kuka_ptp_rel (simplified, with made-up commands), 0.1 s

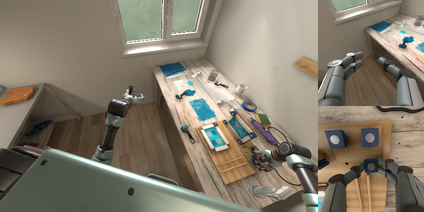R joints 0 45 76 46 -80 140, 402 -543 46, 0 0 -100, -87 -50 0, 26, tips 0 -21 144, 12 22 146, -12 22 146. L joints -5 8 128 0 -63 88, 559 271 295, 87 6 -49, -3 -98 -17, 34, tips 0 26 145, 12 -25 146, -12 -25 146. Torso joints 812. Base. Head 14 52. Camera 126 17 787, 60 15 -79, 24 -97 0

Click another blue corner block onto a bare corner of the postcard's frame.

R: PTP_REL {A1 -0.54, A2 1.28, A3 1.68, A4 1.17, A5 -0.79, A6 1.06}
R: GRIP(11.0)
L: GRIP(34.2)
